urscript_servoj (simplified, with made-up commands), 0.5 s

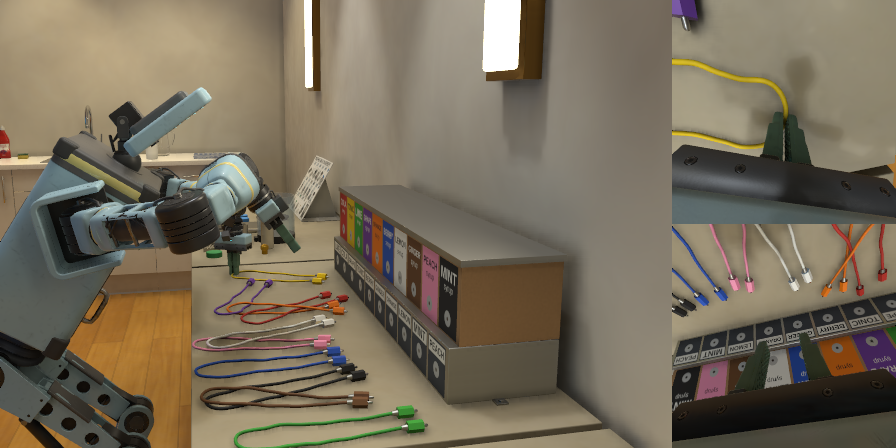R joints 136 55 -83 127 -107 88 -109, 522 -226 222, 58 0 -82, 0 100 0, 38. L joints 119 76 -98 122 83 -80 106, 420 366 12, 0 0 -100, -86 52 -1, 5. Torso joints 313. Base. Camera 297 -1735 557, 21 96 -19, 98 -21 -1
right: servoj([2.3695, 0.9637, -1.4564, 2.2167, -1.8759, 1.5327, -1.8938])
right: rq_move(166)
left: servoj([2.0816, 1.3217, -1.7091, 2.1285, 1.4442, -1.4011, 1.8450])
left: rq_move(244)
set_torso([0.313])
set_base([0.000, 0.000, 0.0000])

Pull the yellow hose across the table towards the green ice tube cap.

left: servoj([2.0299, 1.6404, -1.6958, 2.3219, 1.3993, -1.3855, 1.7259])
left: rq_move(254)
set_base([0.000, 0.000, 0.0003])
